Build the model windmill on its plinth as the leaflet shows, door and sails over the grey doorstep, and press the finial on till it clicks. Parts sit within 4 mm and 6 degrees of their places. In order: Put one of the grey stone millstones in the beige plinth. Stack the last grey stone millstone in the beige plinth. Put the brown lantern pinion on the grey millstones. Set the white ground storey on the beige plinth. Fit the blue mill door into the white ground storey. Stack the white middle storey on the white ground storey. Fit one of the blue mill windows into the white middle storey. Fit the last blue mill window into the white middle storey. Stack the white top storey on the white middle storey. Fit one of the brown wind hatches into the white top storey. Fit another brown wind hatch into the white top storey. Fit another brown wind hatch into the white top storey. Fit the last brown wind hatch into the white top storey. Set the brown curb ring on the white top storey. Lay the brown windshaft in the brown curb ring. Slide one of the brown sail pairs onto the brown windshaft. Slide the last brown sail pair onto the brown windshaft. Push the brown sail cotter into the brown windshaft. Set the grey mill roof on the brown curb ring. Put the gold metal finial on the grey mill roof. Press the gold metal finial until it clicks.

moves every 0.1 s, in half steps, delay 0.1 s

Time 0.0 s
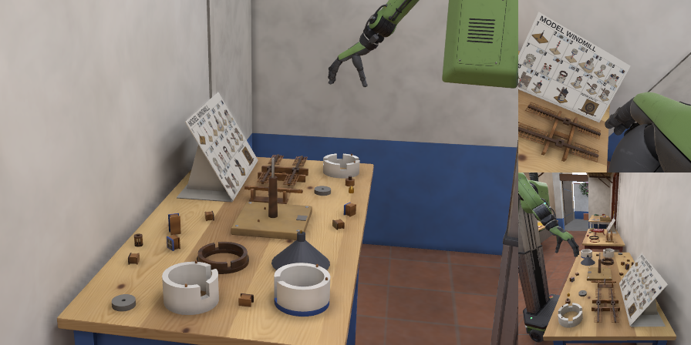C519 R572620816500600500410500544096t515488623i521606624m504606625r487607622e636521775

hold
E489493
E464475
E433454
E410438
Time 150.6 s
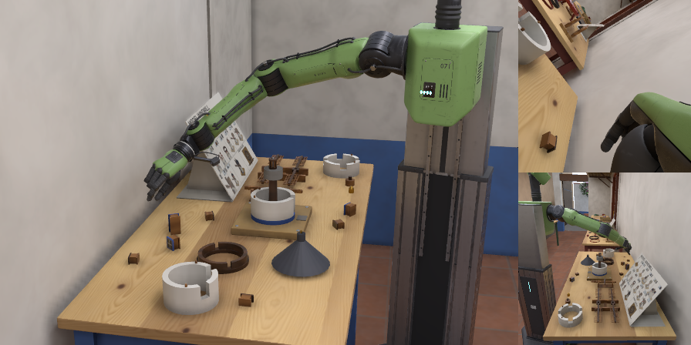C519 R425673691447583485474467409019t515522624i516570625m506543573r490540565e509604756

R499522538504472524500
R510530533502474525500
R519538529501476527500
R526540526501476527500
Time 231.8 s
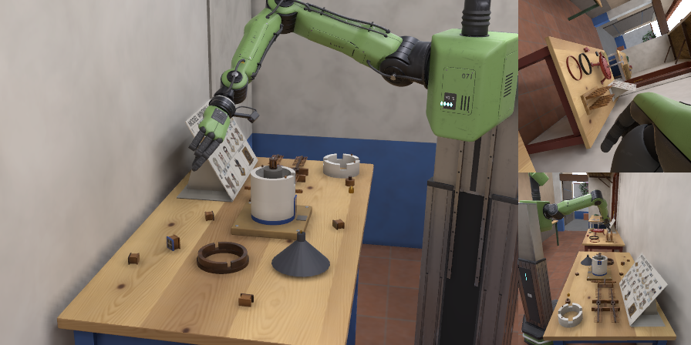C519 R462627624446582481510484402016t515525624i515569625m506543574r490540566e515551712

hold
hold
hold
hold
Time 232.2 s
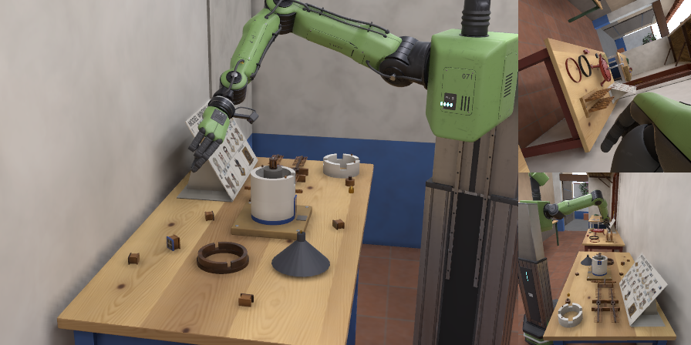C519 R463626622446581480511483402016t515525624i515569625m506543574r490540566e513551709

hold
hold
hold
R498516514498506504500t500495500i500504500 B500500500
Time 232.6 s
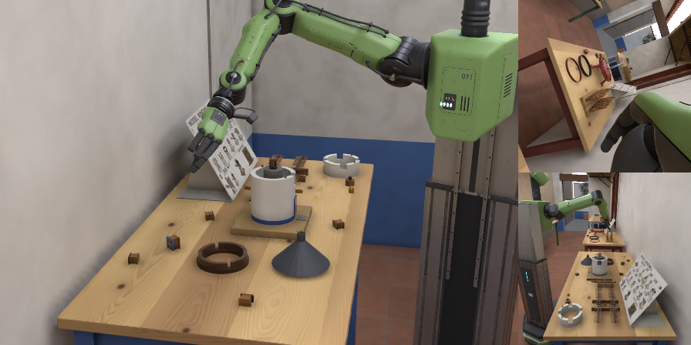C519 R462627622446582480511484402016t515525624i515569625m506543574r490540566e513551709

R492536527499512508500t500493500i500506500
R489556545498518510500
R487566560499522513500
R489570569500526515500
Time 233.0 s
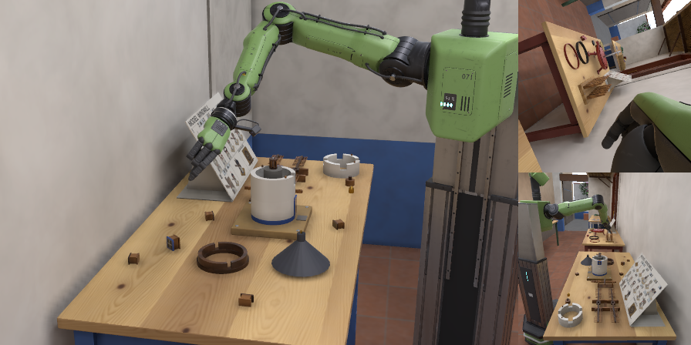C519 R460635629439578485502482402025t515519624i515575625m506543574r490540566e513559715

R489568574502530514500
R489568574503532512500
R487566573506532511500
R485564572509532510500
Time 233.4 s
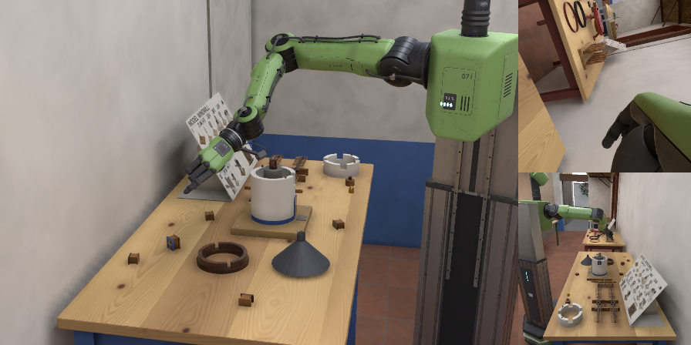C519 R457650646430572500482483403026t515518624i515575625m506543574r490540566e516581729

R482564571511534509500
R481564564513534506500
R481564557513534501500
R477562551514532498500
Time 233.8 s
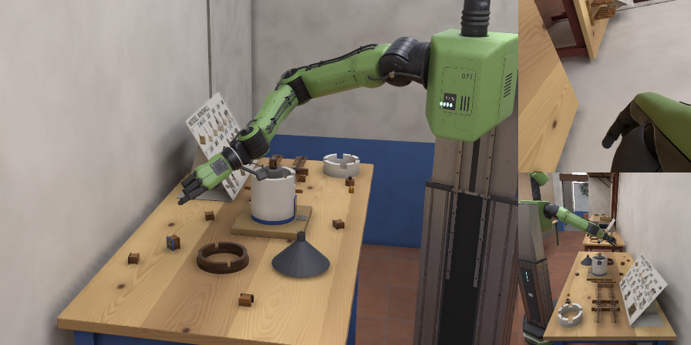C519 R452664661429567523459489409026t515518624i515575625m506543574r490540566e525606735

R475562546515532496500
R474562539515532491500
R471560535516530488500
R468554534515528485500
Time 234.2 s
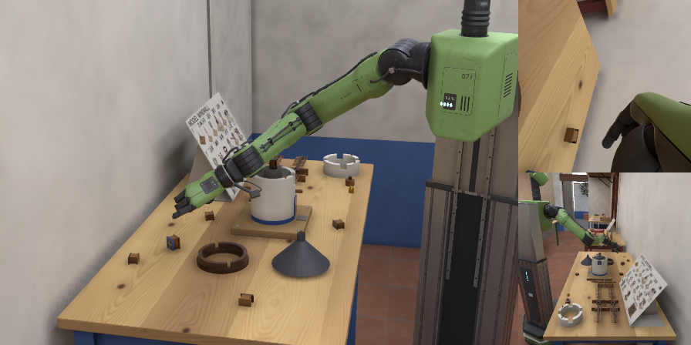C519 R447678672441566546439501421026t515518624i515575625m506543574r490540566e533627728

R468550534514528484500
R470542533514524484500
R473534532511520485500
R479522528509516489500
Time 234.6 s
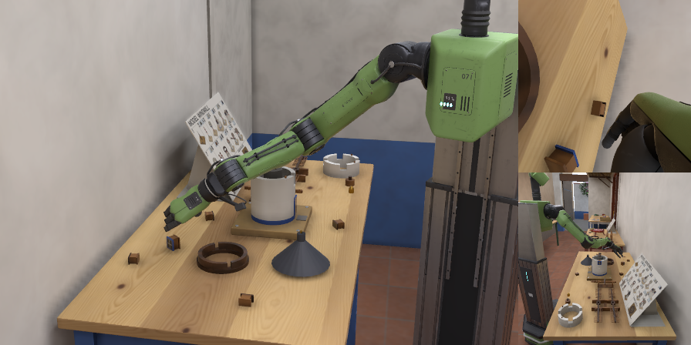C519 R442689679460566563426517435026t515518624i515575625m506543574r490540566e533637713

R487514520506512492500
R494504513
hold
hold
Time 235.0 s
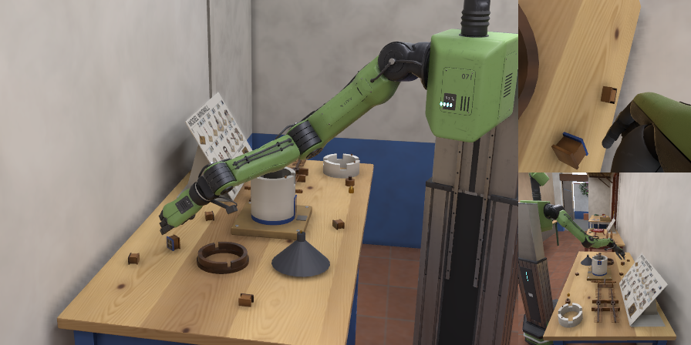C519 R439692683468566568423523441026t515518624i515575625m506543574r490540566e531637706

R500498500500500500500
R500502500
R500508500
R500516500498500499500
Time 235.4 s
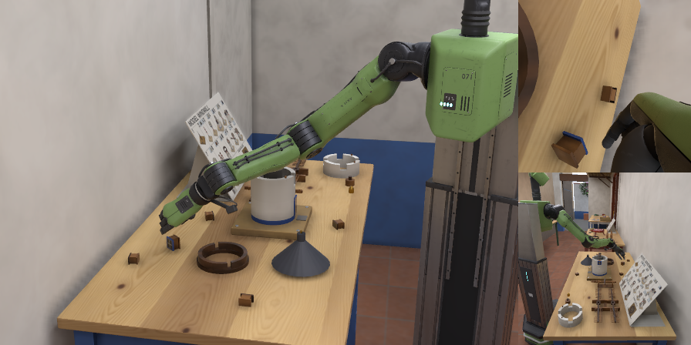C519 R439692683468566568423523441026t515518624i515575625m506543574r490540566e531637706

R500526500499498497500
R500532500497498497500
R500532500
R499528502496498498500
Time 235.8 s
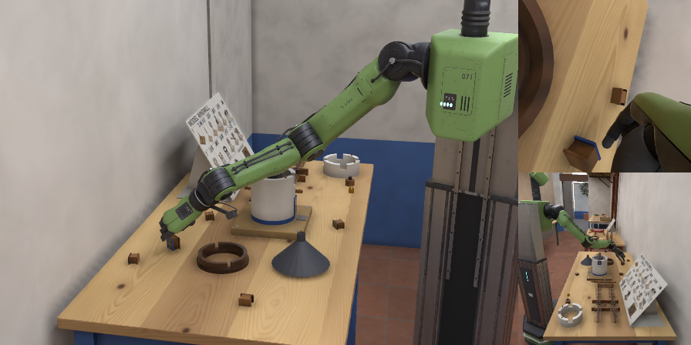C519 R439697683469567567424524440026t515518624i515575625m506543574r490540566e531638704

R500522500
R501514498
hold
R500502500500500500500
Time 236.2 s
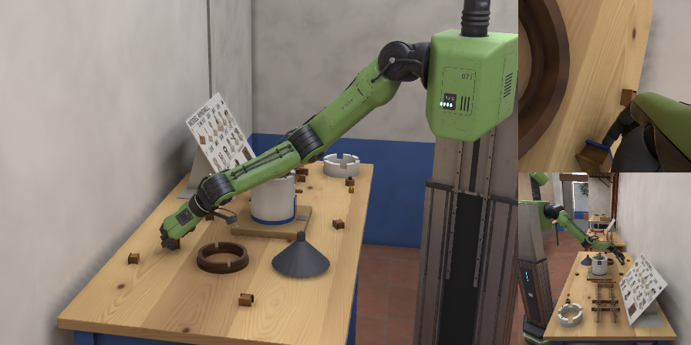C519 R439702683469569566424524439026t515518624i515575625m506543574r490540566e532639702

R500500500
hold
Rt500503500i500497500
Rt500504500i500496500
Ri500496500
Rt500504500i500496500
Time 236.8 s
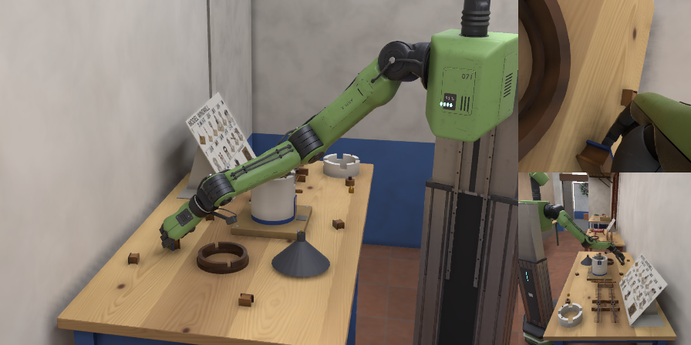C519 R439702683469569566424524439021t515522624i515572625m506543574r490540566e532639702

Ri500496500
Ri500496500
Rt500503500i500496500
Ri500496500
Rt500503500i500496500
Rt500503500i500496500
